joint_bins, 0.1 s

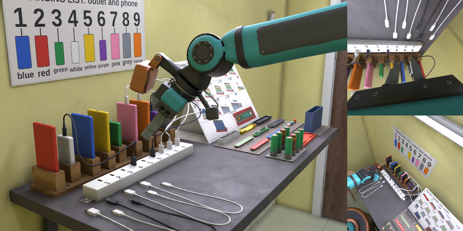R joints -20 -15 118 12 40 -19, 581 227 148, 52 34 -78, -54 84 1, 30. Base. Camera -55 752 384, 71 -67 -23, -69 -73 -1

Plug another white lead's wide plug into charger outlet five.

124 128 132 107 123 159 69 128 128 128
